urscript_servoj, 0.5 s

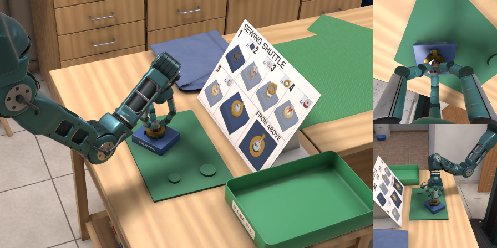R joints -12 32 93 38 -104 127, 526 158 86, 0 0 -100, -16 -99 0, 21, tips 0 -18 152, 16 9 152, -17 10 152. Torso joints 696. Camera -173 -1049 1220, 43 64 -63, 85 -53 3
servoj([-0.2009, 0.5504, 1.6214, 0.6694, -1.8213, 2.2175])
rq_move(219)
set_thumb([0.000, -0.018, 0.152])
set_index([0.016, 0.009, 0.152])
set_middle([-0.017, 0.010, 0.152])
set_torso([0.696])

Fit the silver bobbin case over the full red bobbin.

servoj([-0.2007, 0.5354, 1.5958, 0.6638, -1.7895, 2.1916])
rq_move(244)
set_thumb([0.000, -0.015, 0.150])
set_index([0.010, 0.006, 0.149])
set_middle([-0.012, 0.007, 0.150])
